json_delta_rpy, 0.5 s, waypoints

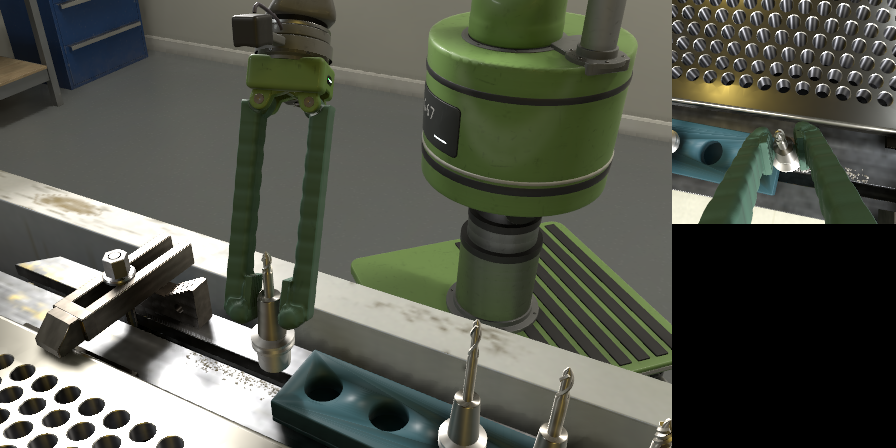R 594 508 1071, 26 47 -84, 88 -47 1, 23. Camera 657 963 1450, -23 -81 -55, -96 28 -2

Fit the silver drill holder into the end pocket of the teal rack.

{"arm": {"position": {"x": -39.2, "y": 26.1, "z": -3.1}, "rotation": {"roll": 0.5, "pitch": 0.3, "yaw": 3.0}, "grip": 0.14}}
